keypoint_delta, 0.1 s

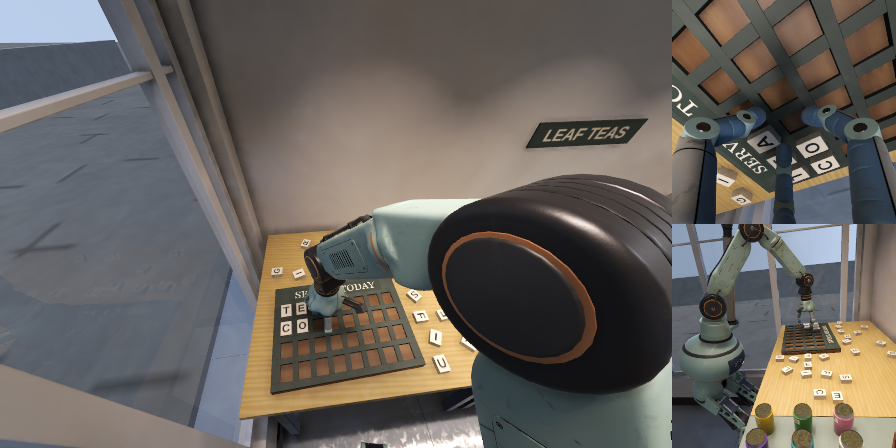R -27 603 298, -4 100 3, -80 -2 -59, 42, tips 0 -29 147, 25 14 147, -25 15 147. Base. Camera 671, 0 66 75, 100 0 0

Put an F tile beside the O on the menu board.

R554498517512499496501501495t500500500i500500500m501500500 B500500500
